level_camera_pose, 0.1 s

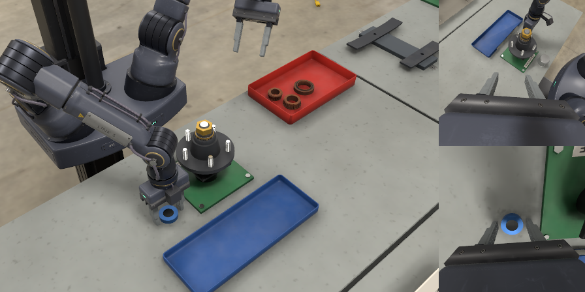R -134 979 757, 0 100 -1, 76 0 64, 61. L 71 724 1077, -19 77 -61, -95 0 30, 58. Base. Camera 994, -1 70 71, 100 1 0
R467745439500600499576500564061 L518681519481577439405500530058 B500500500

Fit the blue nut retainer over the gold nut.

R467745439500600499576500564021
